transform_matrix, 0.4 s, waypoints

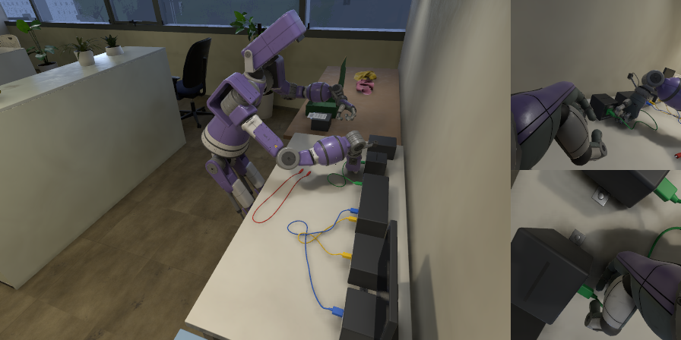R 564 35 35, 1 90 -43, 1 -43 -90, 9, tips 17 30 106, 18 64 108, 6 43 74, -10 40 66. L 464 244 141, -11 -79 -60, -94 29 -21, 9, tips 18 -30 106, 18 -64 108, 6 -44 74, -10 -40 66. Base. Camera 577 -1213 817, -33 75 -57, 93 37 -6
right matrix: 1.000 0.014 0.010 0.564 -0.003 -0.434 0.901 0.035 0.017 -0.901 -0.434 0.035; gripper: 0.009; thumb: 0.017 0.030 0.106; index: 0.018 0.064 0.108; middle: 0.006 0.043 0.074; ring: -0.010 0.040 0.066
left matrix: -0.336 -0.935 -0.109 0.464 -0.541 0.286 -0.791 0.244 0.771 -0.207 -0.602 0.141; gripper: 0.009; thumb: 0.018 -0.030 0.106; index: 0.018 -0.064 0.108; middle: 0.006 -0.044 0.074; ring: -0.010 -0.040 0.066
base: 0.000 0.000 0.000

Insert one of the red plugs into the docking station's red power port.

right matrix: 0.999 0.052 -0.009 0.551 0.032 -0.457 0.889 0.010 0.042 -0.888 -0.458 0.054; thumb: 0.018 0.030 0.106; index: 0.017 0.065 0.107
left matrix: -0.336 -0.935 -0.109 0.465 -0.541 0.286 -0.791 0.244 0.771 -0.207 -0.602 0.142; thumb: 0.018 -0.029 0.106; index: 0.018 -0.064 0.107
